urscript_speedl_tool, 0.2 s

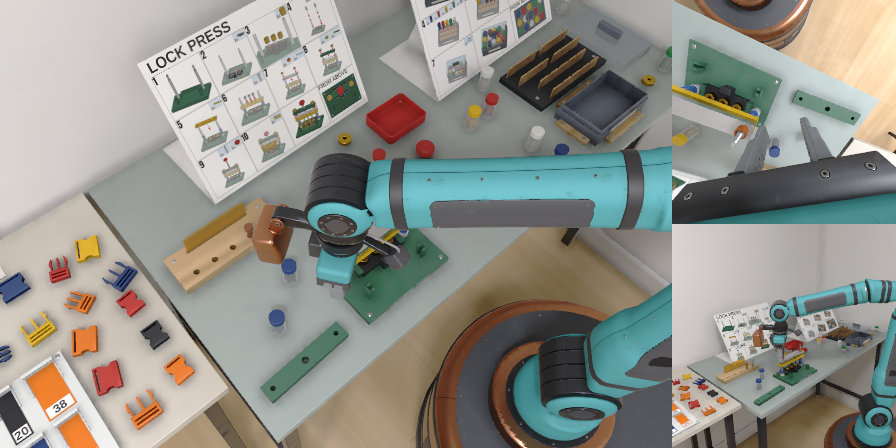R 9 800 409, 1 100 1, -23 1 -97, 45. Camera 949, 0 84 54, 100 0 0

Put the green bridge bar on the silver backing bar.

speedl(in_tool([-0.093, 0.150, 0.093, 0.01, 0.00, -1.42]), a=5)
rq_move(151)
